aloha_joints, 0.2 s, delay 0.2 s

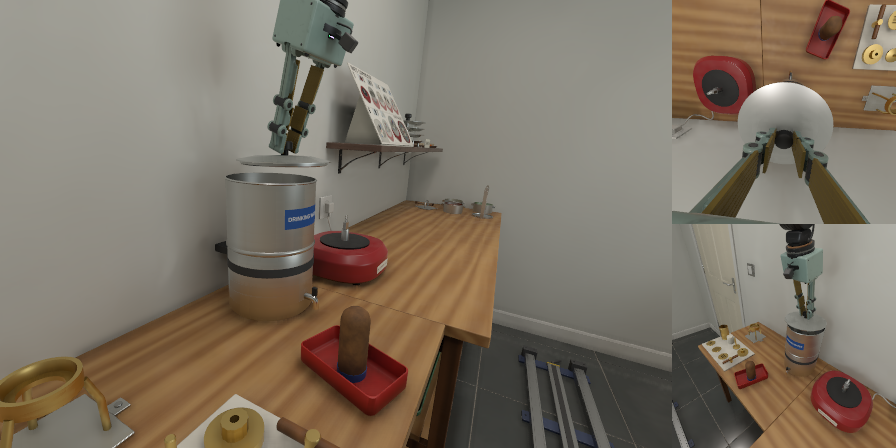R joints 5 26 110 -1 26 1, 820 -74 371, 31 -3 -95, 9 100 -1, 32. Torso joints 164. Camera 414 471 372, 44 -86 -25, -88 -47 6
[0.091, 0.453, 1.913, -0.014, 0.454, 0.013, 0.18, 0.164]

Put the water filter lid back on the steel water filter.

[0.081, 0.487, 1.889, -0.007, 0.416, 0.010, 0.13, 0.164]
